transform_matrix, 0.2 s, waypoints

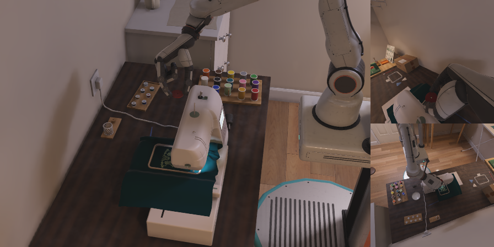R 619 150 1075, -25 59 -76, 92 39 0, 18, tips 21 39 176, 22 94 178, 9 62 94, -14 60 84, -30 58 76. Base. Camera 372 1436 2060, 13 -75 -65, -99 -16 0
matrix: -0.295 0.921 -0.255 0.619 0.704 0.390 0.593 0.150 0.646 -0.005 -0.763 1.075; gripper: 0.018; thumb: 0.021 0.039 0.176; index: 0.022 0.094 0.178; middle: 0.009 0.062 0.094; ring: -0.014 0.060 0.084; little: -0.030 0.058 0.076
base: 0.000 0.000 0.000

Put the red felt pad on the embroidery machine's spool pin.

matrix: -0.295 0.921 -0.255 0.615 0.704 0.390 0.593 0.151 0.646 -0.004 -0.764 1.075; gripper: 0.003; thumb: 0.021 0.044 0.175; index: 0.021 0.089 0.177; little: -0.030 0.058 0.075
